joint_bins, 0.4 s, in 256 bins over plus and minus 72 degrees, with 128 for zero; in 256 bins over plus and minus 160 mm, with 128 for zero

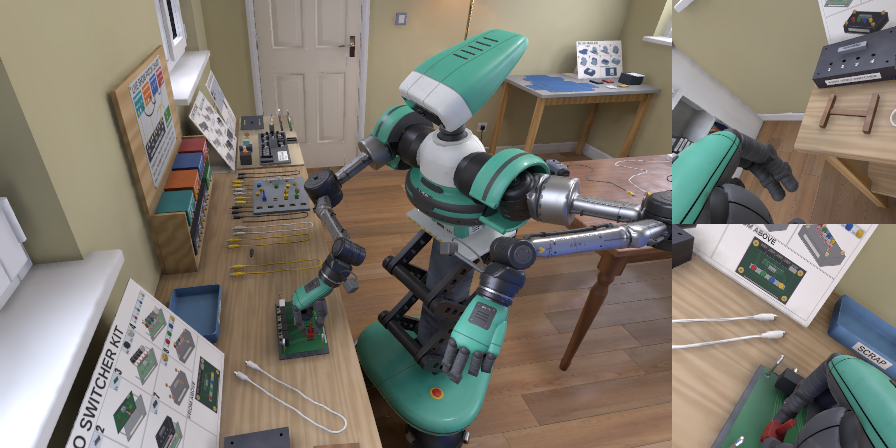R joints 75 6 -80 85 27 -90 96, 549 94 48, 3 13 -99, 95 -32 -1, 4, tips 16 32 124, 16 58 126, 6 45 63, -10 43 56, -22 42 51. L joints 68 112 -54 131 72 -61 54, 421 430 202, 1 0 -100, -92 -39 -1, 22, tips 15 -28 124, 24 -65 125, 7 -65 125, -10 -40 66, -21 -39 59. Torso joints 189. Base. Camera 855 728 805, -43 -72 -54, -86 51 1

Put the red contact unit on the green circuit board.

128 129 127 128 127 130 128 0 128 128 128 128 128 128 128 128 128 128 128 128 128 128 128 128 128 128 128 128 128 128 58 128 128 128 128 128 128 128 128 128 128 128 128 128 128 128 128 128 128 128
